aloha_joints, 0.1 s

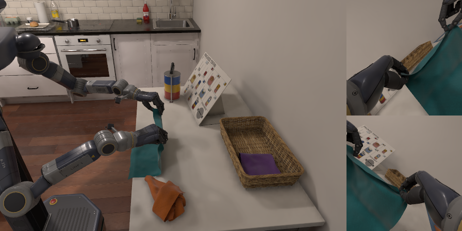R joints 48 42 -65 91 41 -32 -2, 645 -138 991, 56 26 -79, 71 33 62, 0, tips 17 45 122, 24 54 124, 6 52 124, -11 43 56, -22 42 51. L joints 48 44 -73 89 33 -26 9, 644 113 966, 56 -26 -78, -71 34 -62, 0, tips 16 -44 122, 23 -56 125, 6 -53 124, -10 -43 56, -22 -42 51. Torso joints 589. Base. Camera 630 -875 1604, 7 83 -55, 100 -8 0
[0.831, 0.762, -1.275, 1.553, 0.573, -0.449, 0.161, 0.00, 0.016, -0.044, 0.122, 0.023, -0.056, 0.125, 0.006, -0.053, 0.124, -0.010, -0.043, 0.056, -0.022, -0.042, 0.051, 0.835, 0.737, -1.134, 1.584, 0.723, -0.555, -0.036, 0.00, 0.017, 0.045, 0.122, 0.024, 0.054, 0.124, 0.006, 0.052, 0.124, -0.011, 0.043, 0.056, -0.022, 0.042, 0.051, 0.589, 0.000, 0.000, 0.000]

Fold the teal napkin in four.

[0.864, 0.720, -1.302, 1.562, 0.562, -0.416, 0.140, 0.00, 0.017, -0.057, 0.116, 0.022, -0.047, 0.121, 0.006, -0.048, 0.121, -0.011, -0.042, 0.056, -0.021, -0.042, 0.051, 0.884, 0.693, -1.181, 1.604, 0.717, -0.519, -0.055, 0.00, 0.017, 0.058, 0.117, 0.022, 0.047, 0.122, 0.005, 0.047, 0.121, -0.011, 0.043, 0.056, -0.021, 0.041, 0.051, 0.589, 0.000, 0.000, 0.000]
